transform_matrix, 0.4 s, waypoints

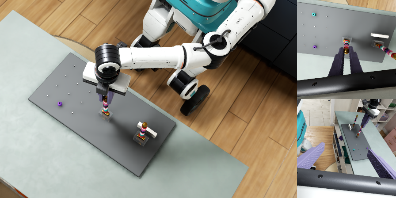R 365 -299 387, 21 80 -57, 98 -18 10, 128. L 606 106 177, 0 0 -100, -44 90 -1, 15. Camera 961 460 1344, -35 -20 -91, -69 72 11
right matrix: 0.023 0.978 0.206 0.365 0.578 -0.181 0.796 -0.299 0.816 0.101 -0.570 0.387; gripper: 0.128
left matrix: -0.900 -0.435 0.005 0.606 -0.435 0.900 -0.003 0.106 -0.003 -0.005 -1.000 0.177; gripper: 0.015

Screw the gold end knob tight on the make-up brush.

right matrix: 0.023 0.978 0.206 0.365 0.578 -0.181 0.795 -0.299 0.816 0.101 -0.570 0.387
left matrix: -0.977 0.214 0.001 0.606 0.214 0.977 -0.006 0.106 -0.002 -0.006 -1.000 0.177; gripper: 0.030
